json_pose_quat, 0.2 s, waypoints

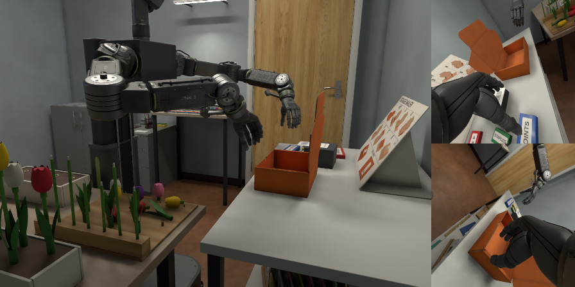R 512 -175 197, 31 3 -95, 3 100 4, 40, tips 13 13 105, 18 66 105, 3 66 105, -11 66 102, -23 68 91. L 565 254 190, -3 -11 -99, -49 87 -8, 79, tips 13 7 104, 18 -85 106, 4 -85 105, -10 -86 102, -23 -85 87. Base. Camera 733 -1070 413, -33 91 -23, 94 34 0
{"right": {"position": [0.512, -0.175, 0.197], "rotation": [0.159, 0.017, 0.987, 0.018], "gripper": 0.040, "thumb": [0.013, 0.013, 0.105], "index": [0.018, 0.066, 0.105], "middle": [0.003, 0.066, 0.105], "ring": [-0.011, 0.066, 0.102], "little": [-0.023, 0.068, 0.091]}, "left": {"position": [0.565, 0.254, 0.190], "rotation": [0.029, 0.254, -0.966, 0.049], "gripper": 0.079, "thumb": [0.013, 0.007, 0.104], "index": [0.018, -0.085, 0.106], "middle": [0.004, -0.085, 0.105], "ring": [-0.010, -0.086, 0.102], "little": [-0.023, -0.085, 0.087]}, "base": [0.000, 0.000, 0.000]}

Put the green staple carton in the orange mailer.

{"right": {"position": [0.514, -0.174, 0.196], "rotation": [0.158, 0.017, 0.987, 0.017], "thumb": [0.012, 0.014, 0.105], "ring": [-0.010, 0.066, 0.102], "little": [-0.024, 0.067, 0.092]}, "left": {"position": [0.568, 0.255, 0.188], "rotation": [0.030, 0.254, -0.966, 0.048], "thumb": [0.013, 0.007, 0.105], "index": [0.018, -0.085, 0.105], "ring": [-0.010, -0.085, 0.102]}, "base": [0.029, 0.025, -0.060]}
